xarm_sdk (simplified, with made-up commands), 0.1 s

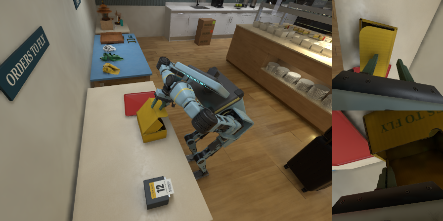R 508 -116 129, 88 -1 -47, 3 100 4, 2. L 515 15 230, 48 0 -88, 88 -2 47, 52. Base. Camera 712 734 893, -25 -69 -68, -95 30 5
right.set_servo_cartesian([508.2, -116.4, 129.1, 175.7, 61.8, 174.3])
right.set_gripper_position(17)
left.set_servo_cartesian([515.0, 14.8, 230.2, 151.6, -0.4, 89.0])
left.set_gripper_position(404)
base.move(0.0, 0.0, 0.0)

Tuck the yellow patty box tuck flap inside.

right.set_servo_cartesian([508.9, -116.0, 130.1, 176.8, 61.7, 175.3])
right.set_gripper_position(0)
left.set_servo_cartesian([518.7, 14.4, 215.7, 148.9, -0.2, 89.1])
left.set_gripper_position(403)
base.move(0.1, 0.2, 0.0)
